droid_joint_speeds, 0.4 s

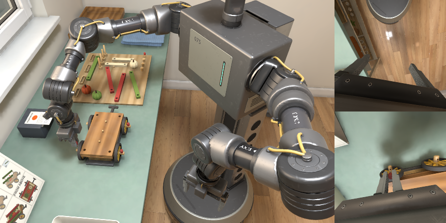R joints 93 17 -116 68 -67 11 2, 621 -209 863, 0 0 -100, -62 -78 0, 12. L joints 114 45 -126 140 -65 -3 -157, 364 299 940, 0 0 -100, -41 91 0, 110. Torso joints 741. Base. Camera 684 581 1761, -38 -58 -72, -83 55 0

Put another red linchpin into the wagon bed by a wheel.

[-0.08, -0.03, -0.02, -0.06, 0.06, -0.04, -0.03, 1.00, 0.00, 0.00, 0.00, 0.00, 0.00, 0.00, 0.00, 0.00, 0.000, 0.000, 0.000, 0.000]
